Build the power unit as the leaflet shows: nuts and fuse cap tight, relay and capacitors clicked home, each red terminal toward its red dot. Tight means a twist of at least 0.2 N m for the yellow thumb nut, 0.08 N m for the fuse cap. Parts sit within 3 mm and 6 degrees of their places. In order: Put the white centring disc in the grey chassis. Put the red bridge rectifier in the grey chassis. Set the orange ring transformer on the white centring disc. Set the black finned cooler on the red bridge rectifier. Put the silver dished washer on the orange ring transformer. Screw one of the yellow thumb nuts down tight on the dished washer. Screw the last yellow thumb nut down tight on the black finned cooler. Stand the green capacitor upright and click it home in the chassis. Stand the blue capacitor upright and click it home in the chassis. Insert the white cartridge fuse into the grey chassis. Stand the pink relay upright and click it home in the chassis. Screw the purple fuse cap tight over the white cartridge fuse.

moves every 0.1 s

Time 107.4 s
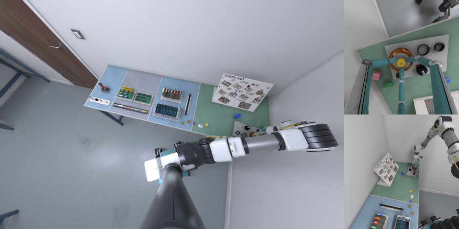C569 R684747292500600500444500583030t500478699i519510699m483510700e629605263

R499499499500434500500m498501500
R499499500500434500500i501501500
R499499499500435500500
R499499499500435499500m499500500
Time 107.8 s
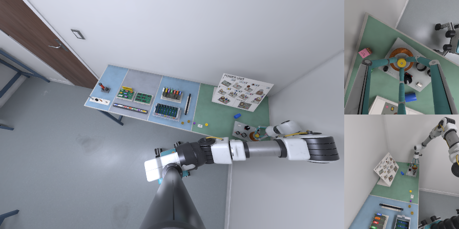C569 R684747292499600500402499519032t500478699i520511699m481511700e631609254

R498499499500434500500
R499498500500434500500
R499498500500434500500t500499501
R499498500500435500500
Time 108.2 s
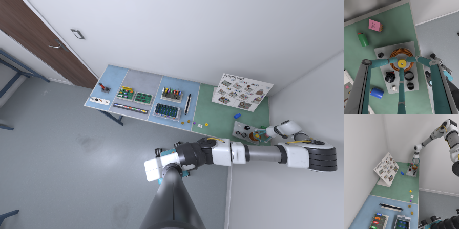C569 R685747292499600500417500444033t500478699i520511699m481511700e632613247

R498499500500434500500e506522483
R499499500500434499500
R499499500500434499500
R498499499500434500500
